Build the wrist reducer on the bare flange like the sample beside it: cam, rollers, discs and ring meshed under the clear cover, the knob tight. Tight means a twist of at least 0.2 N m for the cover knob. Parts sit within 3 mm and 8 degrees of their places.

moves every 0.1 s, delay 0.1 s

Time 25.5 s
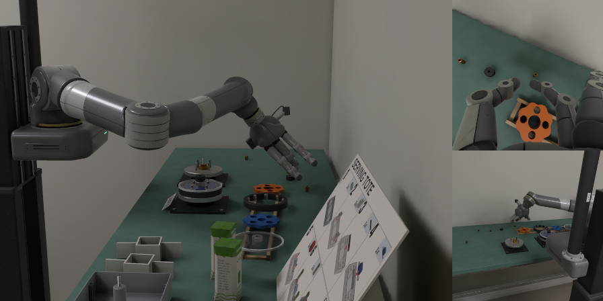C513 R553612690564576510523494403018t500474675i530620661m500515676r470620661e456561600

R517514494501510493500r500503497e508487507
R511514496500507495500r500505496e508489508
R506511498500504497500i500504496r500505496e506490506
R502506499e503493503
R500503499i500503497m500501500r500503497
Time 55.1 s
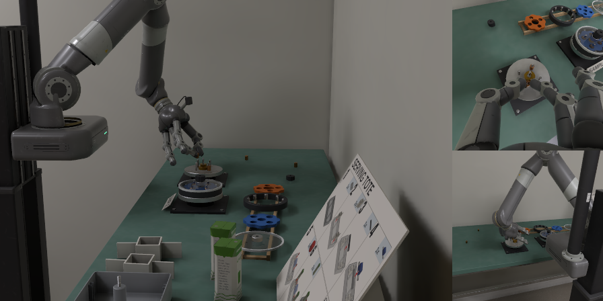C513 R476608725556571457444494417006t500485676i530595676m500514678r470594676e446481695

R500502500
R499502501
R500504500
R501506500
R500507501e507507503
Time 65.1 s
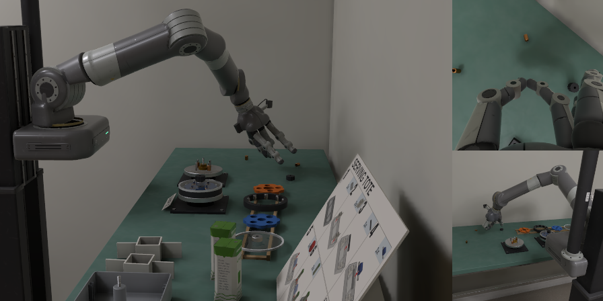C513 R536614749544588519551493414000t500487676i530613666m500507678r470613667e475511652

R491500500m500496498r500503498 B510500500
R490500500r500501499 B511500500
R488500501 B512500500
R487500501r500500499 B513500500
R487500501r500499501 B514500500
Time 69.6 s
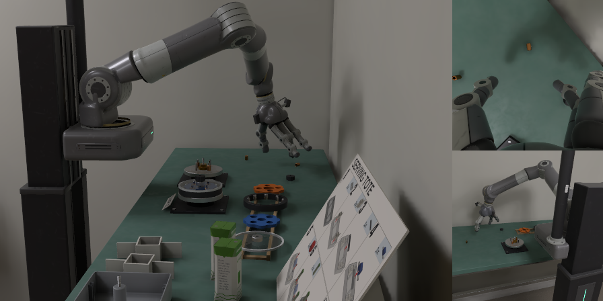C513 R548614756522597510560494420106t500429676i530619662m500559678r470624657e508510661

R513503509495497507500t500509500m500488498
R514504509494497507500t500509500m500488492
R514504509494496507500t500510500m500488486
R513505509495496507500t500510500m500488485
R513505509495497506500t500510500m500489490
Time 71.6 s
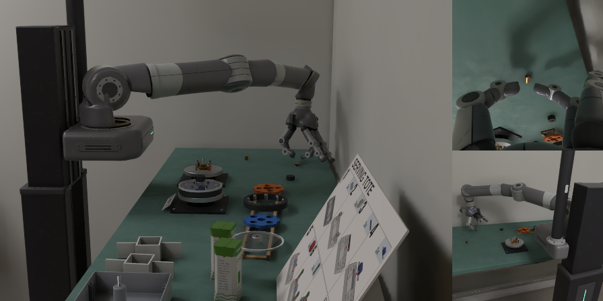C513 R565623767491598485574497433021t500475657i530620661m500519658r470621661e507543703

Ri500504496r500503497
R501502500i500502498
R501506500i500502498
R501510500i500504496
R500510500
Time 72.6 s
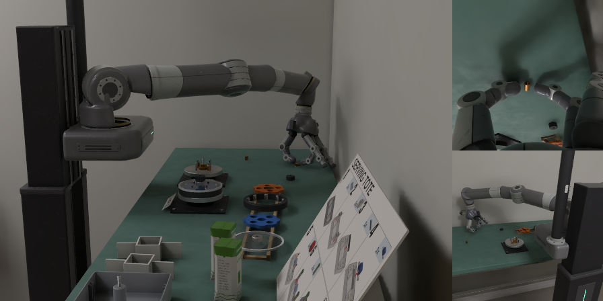C513 R565629767491598485574497433023t500475658i530622659m500522660r470624657e506547705

hold
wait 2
Rt500505500i500502498m500495500
hold
Rt500505500m500495500
Rt500504500i500503497m500495500
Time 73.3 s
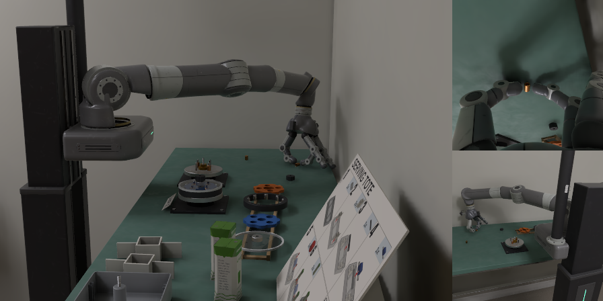C513 R565629767491598485574497433015t500480658i530621660m500517660r470624657e506547705

Rt500503500m500495500
Rt500503500m500495500
Rt500504500i500504496m500495500
Rt500504500m500495500
Rt500500499m500499499
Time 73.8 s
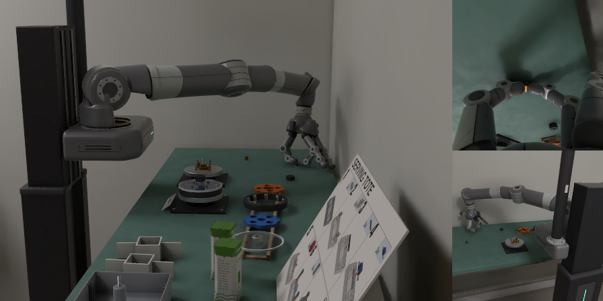C513 R565629767491598485574497433005t500484659i530620661m500512661r470624657e506547705

Rt500501498i500503497m500497497r500498502
Rt500502498i500499500m500495497r500493506
Ri500497502m500496498r500493506
R500499500t500503499i500496503m500495498r500492506
R499495500i500495503r500492506
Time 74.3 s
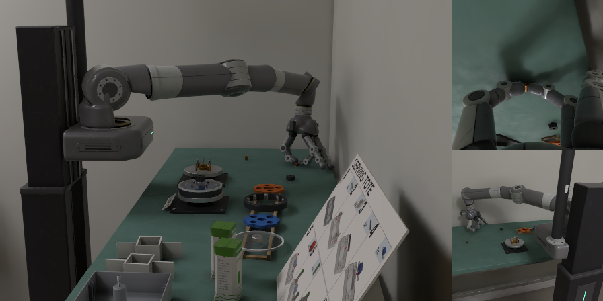C513 R565629767491598485574496433004t500483658i530615665m500511660r470617663e506546705

R499492500500500500500t500504498i500495503r500492506
R500490500i500497502m500494497r500492505
R499489500r500492505
R497486500i500503498r500492505
R496485499r500492505
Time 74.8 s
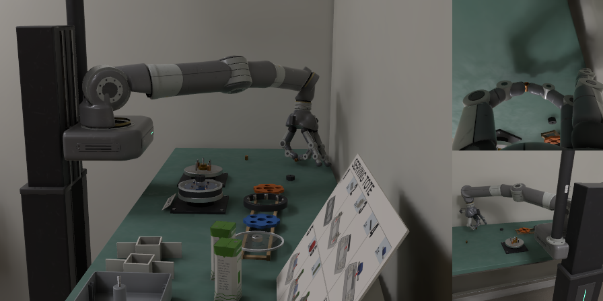C513 R565623767491598485574496433004t500484658i530605672m500511660r470605672e507543703

R496486499
R496490500
hold
hold
hold
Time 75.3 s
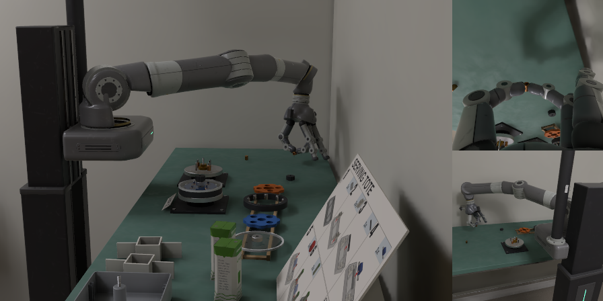C513 R563619767491598485574496433004t500484658i530605672m500511660r470599675e507539701

hold
B497500500
B487500500
B473500500
B459500500
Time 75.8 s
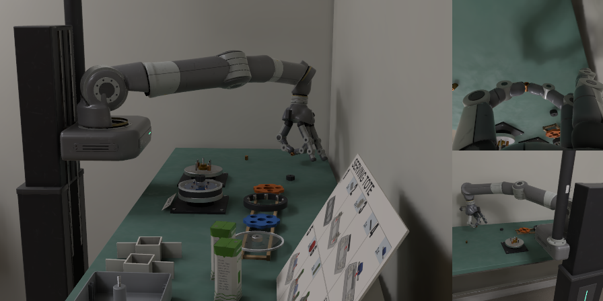C513 R558619767491598485574497433004t500484658i530605672m500511660r470599675e501540702

B449500499
B445500499
B444500499
B449500499
B457500499
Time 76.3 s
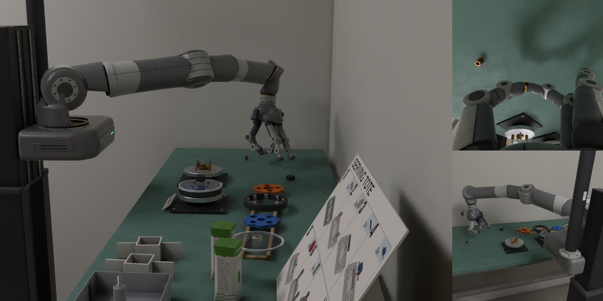C513 R528619768491598485574496433004t500484658i530605672m500511660r470599675e472539703

B469500500
B484500500
hold
hold
hold
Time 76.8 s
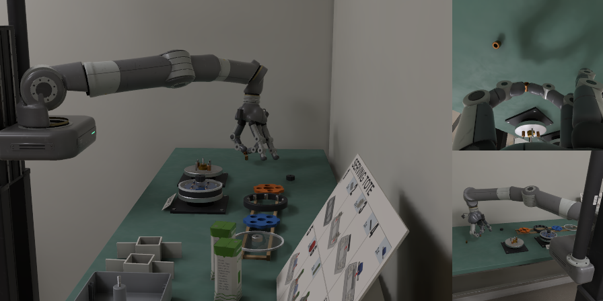C513 R520619768491598485574496433004t500484658i530605672m500511660r470599675e464539703

hold
R498495497502503498500
R495491494504506496500
R491487490506508494500
R489487490507510493500
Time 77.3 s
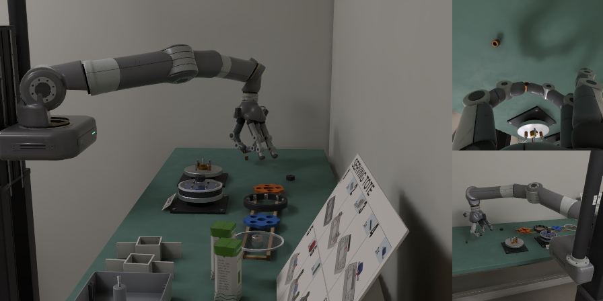C513 R518616766496599490568496427004t500484658i530605672m500511660r470599675e467532691

R488488489507512492500
R487489488507513491500
R486489487508513491500
R486489487507513490500
R486490488506512490500
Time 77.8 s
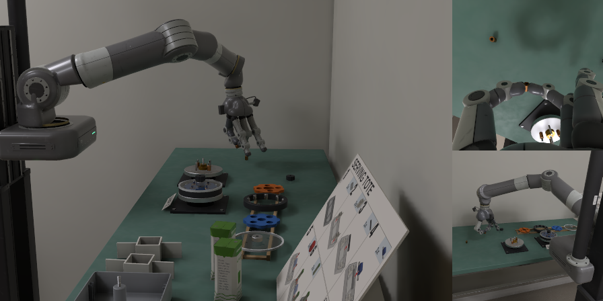C513 R511610760514599503547496412004t500484658i530605672m500511660r470599675e466514670

R485491489505512489500
R486491488505513489500
R486491488504513489500e484470492
R486492489504512489500
R486493490503512489500
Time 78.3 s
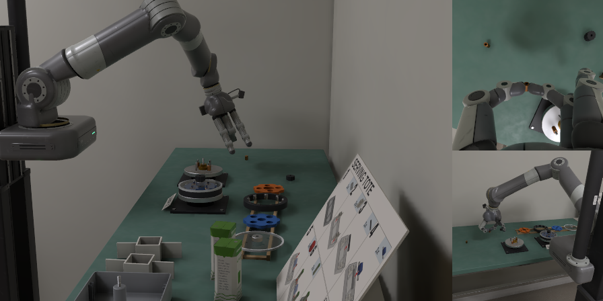C513 R504605754537593506524497403004t500484658i530605672m500511660r470599675e457496664

R486493489502513488500
R485493490501513488500
R486494490500513488500
R487495490500514488500
R487495490500514488500e486488525
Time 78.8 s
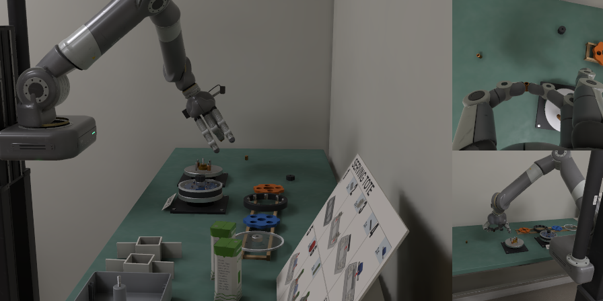C513 R496601748557582496498497400004t500484658i530605672m500511660r470599675e446483673

R486495490499513487500e488492527
R487496490498513487500
R487497490497513488500
R486498490496514488500
R486498491496514488500
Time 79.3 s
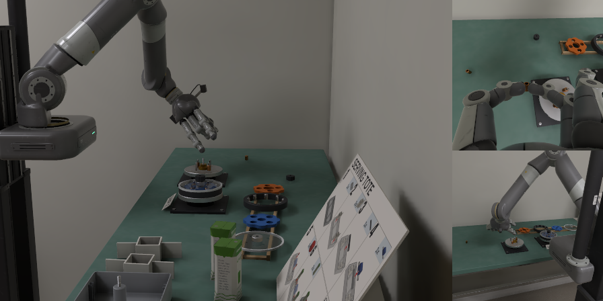C513 R489599741572566478473498404004t500484658i530605672m500511660r470599675e440480690

R487498492495513488500
R488500491494514488500
R487502490494514489500
R487503490494514489500e492518538
R487505490493514489500e492522538
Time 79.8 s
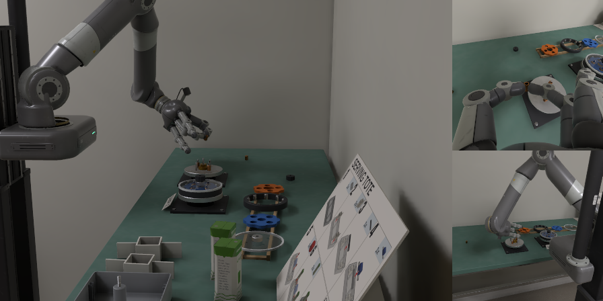C513 R482598735576546454449499414004t500484658i530605672m500511660r470599675e434486710

R488507491492514490500e490524539
R487510491492514490500e489527540
R487514490492514490500e490531539
R489520491492512491500e491536537
R491525493492510493500e493539533
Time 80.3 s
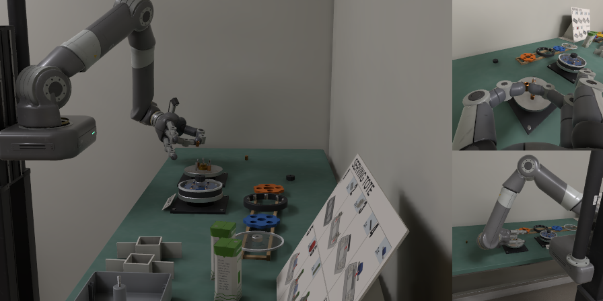C513 R476604730568524431429499429004t500484658i530605672m500511660r470599675e429501730

R493526495495507495500e497534524
R497523497498504498500
R499516498499502499500
R499509499
R500504500
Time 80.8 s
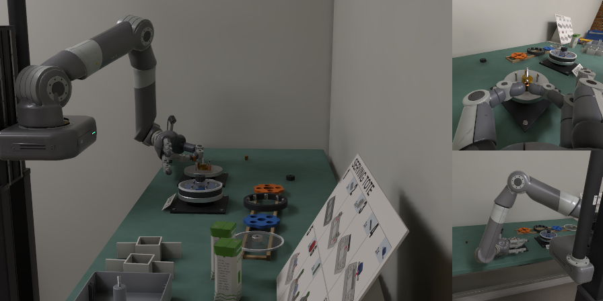C513 R474615728564516425424499435004t500484658i530605672m500511660r470599675e428514738

hold
hold
hold
hold
R500503499
R500506499501500501500
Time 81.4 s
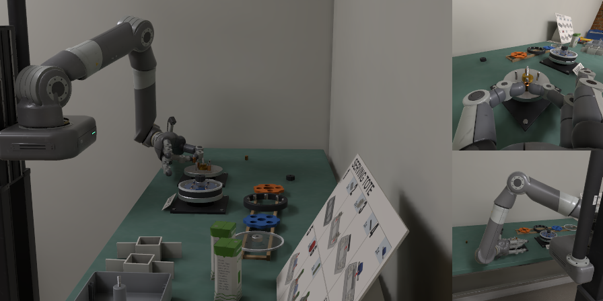C513 R474615728564517425424499435004t500484658i530605672m500511660r470599675e428514738

R500507500
R500506500
R500504500
R500502500
hold
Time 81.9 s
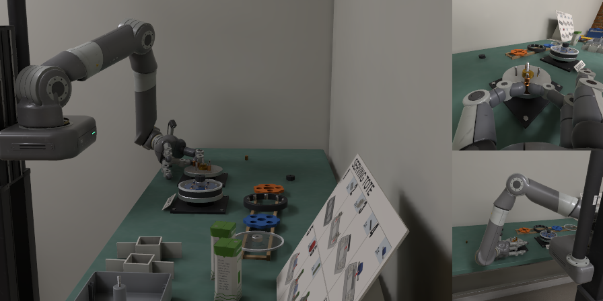C513 R474618728564518425424499435004t500484658i530605672m500511660r470599675e429516738

hold
hold
Rt500503498i500502499m500496498
R500501500t500501499i500501500m500499499
Rt500499500m500501500
Rt500497500m500502500
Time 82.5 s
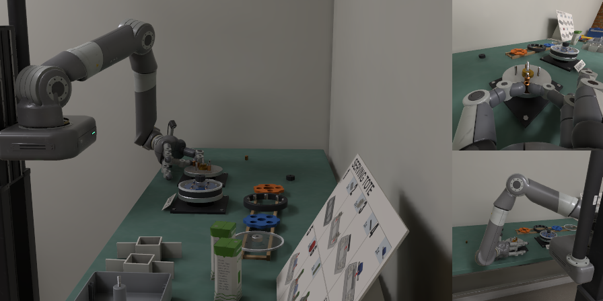C513 R474618728564518425424499435004t500483658i530605672m500511660r470599675e429516739

Rt500496500m500504500
R500499499t500495500m500505500
R500494499t500490501i500509494m500510500r500512492
R501487500t500492500i500515489r500519488
R500481500t500497500i500511492r500519487e499485494
R500478499r500513490e499483492
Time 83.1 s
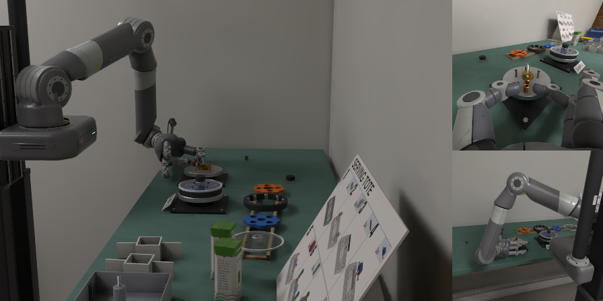C513 R474615728564518425424499435024t500474658i530614666m500521660r470614666e428512737

R500478499i500505496e497483493
R500481500i500505496r500505496e496486495
R500490501i500505496e497493498
R500497500i500505495r500505496e499499500
Ri500505495r500503497
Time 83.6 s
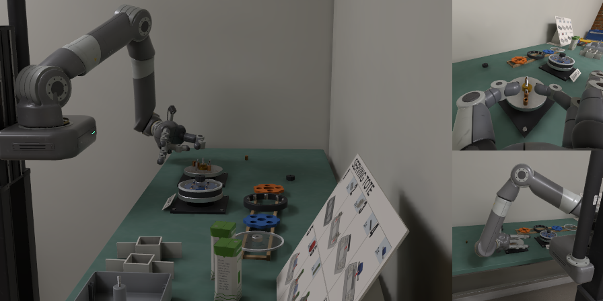C513 R474606728564518425424499435024t500475658i530620661m500522660r470622659e427505734

hold
Rm500501501r500502498
Rt500493508m500508508r500504496
Rt500475518m500529518r500504496
Rt500451520m500545518
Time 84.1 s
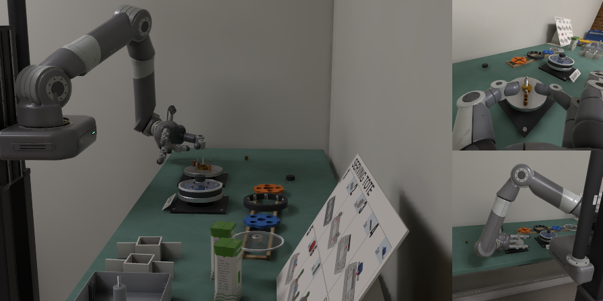C513 R474606728564518425424499435034t500471663i530620661m500528666r470622660e427505734

Rt500445510m500551509r500504496
Rt500457500
Rm500522497
Rt500489497
Rm500506499
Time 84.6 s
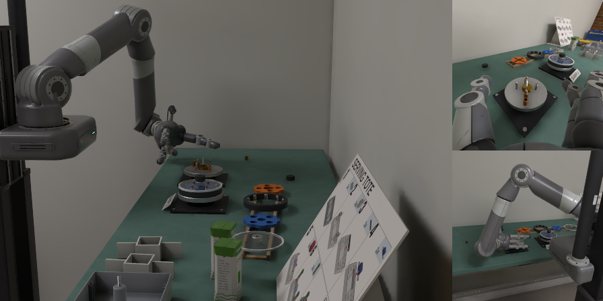C513 R474606728564518425424499435152t500410676i530620661m500587679r470622660e427505734

Rt500503500m500496500r500503497
R500499499503499502500t500512500m500488500
R500498500505498505500t500512500m500488500
R500497500507497507500t500510499m500490499
R500498500509497508500t500507500m500489500
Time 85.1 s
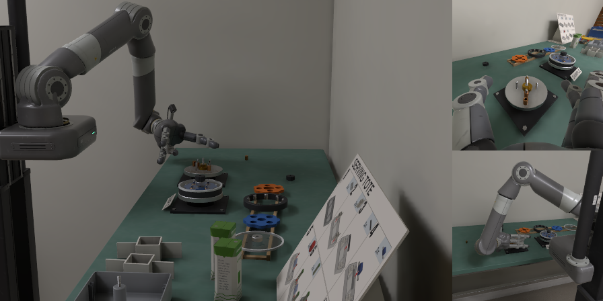C513 R474605728564525428425499433135t500420676i530620661m500577678r470621660e429500729

R500498499509497509500t500506500m500489500
R500498499508497510500t500506500m500488500
R500499499508497510500t500507500m500489500e512483471
R500500500509497509500t500508500m500488500
R501500499509497509500t500508500m500488500
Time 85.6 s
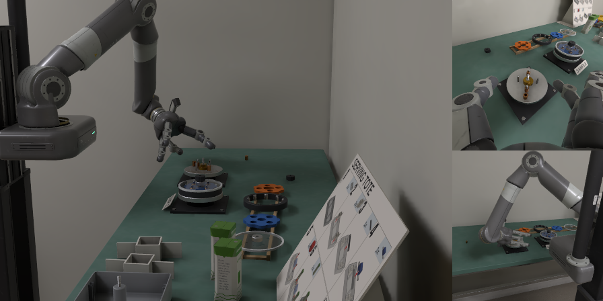C513 R474605728562547437430498429108t500429676i530620661m500560678r470621660e435490714

R500499499508497510500t500509500m500488500
R500500499508497510500t500509499m500488500
R501500499508497510500t500509499m500488500
R501500499507497511500t500510500m500488500e508490469
R500500499507497511500t500510500m500488500
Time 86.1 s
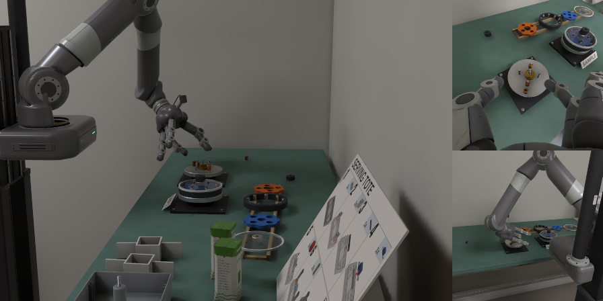C513 R474606728555567450435496424077t500441676i530620661m500542678r470621660e438483698

R501501499508497510500t500510500m500488500
R501501499507497510500t500511500m500488500
R501501500507497511500t500512500m500495500
R501502500507497511500t500512500m500494500
R500502499506497509500t500512500e507500474
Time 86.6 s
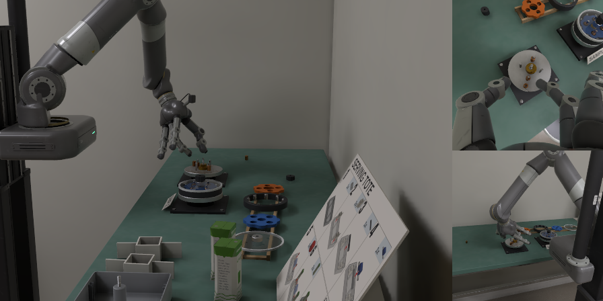C513 R474607729542583463441494420047t500457676i530620661m500527678r470621660e441479683

R500502499504498507500t500512500
R501504500503499504500t500512500
R500505500t500503499i500505496m500494498r500503497
Rt500510496i500502498m500481493r500501499
R500502500t500502500i500504496m500499500r500504496
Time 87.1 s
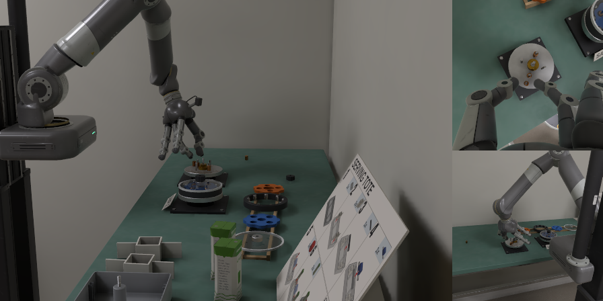C513 R474609728536588468443494418026t500470676i530621661m500520677r470620661e443480678

Rt500508499i500502498m500493498r500503498
Rt500499502i500505495m500511504r500505495
Rt500501501i500503497m500508502
hold
Ri500503497
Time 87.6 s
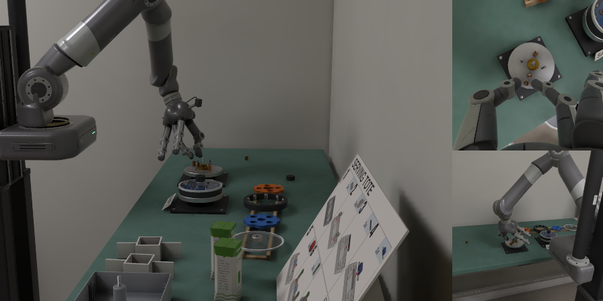C513 R474609728536588469443494418022t500475676i530618662m500521678r470624657e444481678

Ri500507494
hold
R499503500i500507493
R499506500499500501500i500503497
R499509501i500502498
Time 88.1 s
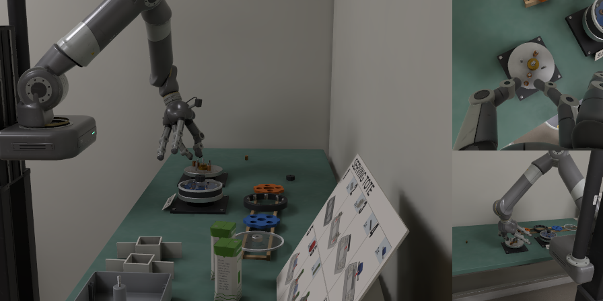C513 R474610728536588468443493418024t500475676i530623659m500522678r470625657e444482679

R500509501i500503498
R500508500i500504496
R500507499i500502498
R500504500
R500502500
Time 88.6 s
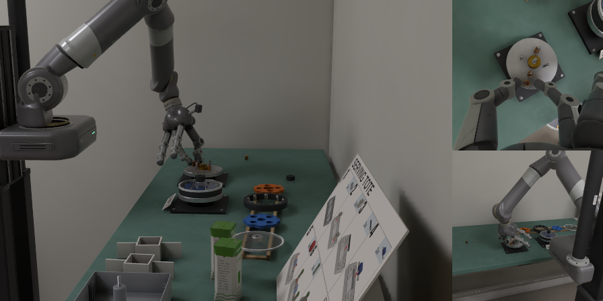C513 R474615729535588468443492418024t500475676i530625657m500522678r470625657e446484681

hold
hold
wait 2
Rt500504500m500496500
Rt500505500m500495500
hold
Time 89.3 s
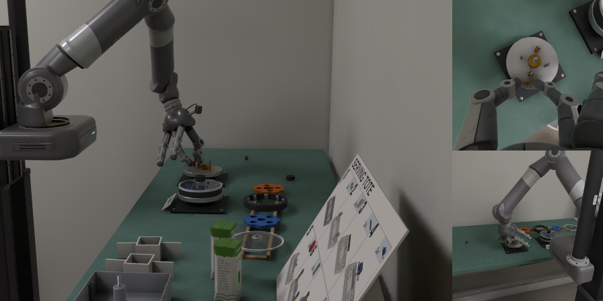C513 R474615729535588468443493418020t500476676i530625657m500520678r470625657e446484681

Rt500506500m500495500
Rt500506499m500495500
Rt500507499m500495500
Rt500507499m500495500
Rt500507499m500495500
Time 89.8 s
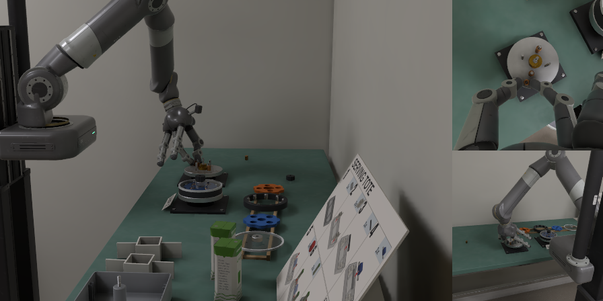C513 R474615729536588468444493418011t500479677i530625657m500513678r470625657e446484681

Rt500507499m500495500
Rt500505498m500497499r500500501
Rt500507497i500496503m500494497r500497503
Rt500510496i500493506m500490495r500493506
R500500497t500511496i500493506m500490495r500493506
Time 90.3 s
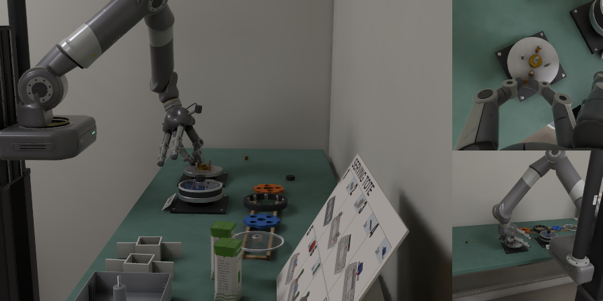C513 R474615729536588468444493418007t500479677i530621660m500510678r470622659e446484681

R500494497i500492506m500490496r500492506
R501487498500498500500i500492506r500492506
R502483499500493500500i500492506r500492506e493490487
R503482497500489500500i500492505m500488495r500492505e493490482
R506485496500485500500i500492505r500492505
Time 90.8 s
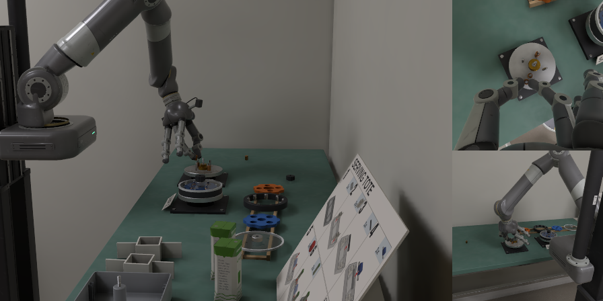C513 R475608728539588472452493413006t500482676i530609669m500511678r470610668e443480675

R506488496500482500500i500492505r500492505
R507491496500481500500i500492505r500492505
R507493496500482500500r500493504e497496475
R507494495500482500500e498499473
R507496495500481500500
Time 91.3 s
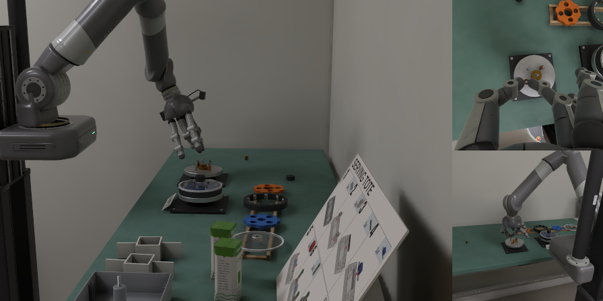C513 R479603726546588487485493401006t500482676i530599675m500511678r470599675e440476662

R507497496500481500500
R507497496500481500500
R508498495500482500500e500505469
R508500495501482500500
R508501495501481500500
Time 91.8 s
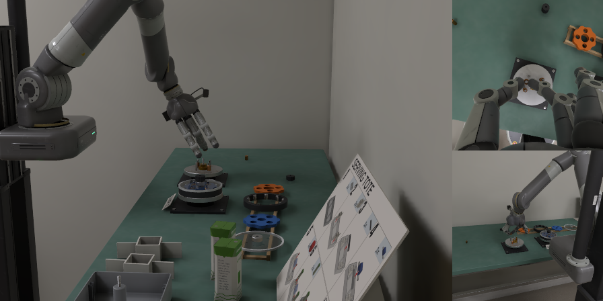C513 R483602724548588504522492403006t500482676i530599675m500511678r470598675e440478646

R507501496500481500500
R507503496500483500500e503514469
R507505497501485500500
R506508497501488500500
R503509498501491500500
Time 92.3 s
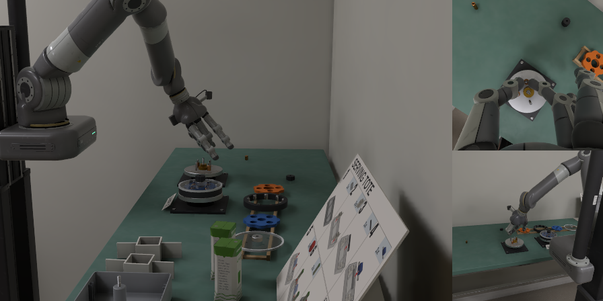C513 R487604722544588518551493414006t500482676i530599675m500511678r470598675e441485631

R501508499500495500500
R501506499
R500504500
hold
hold
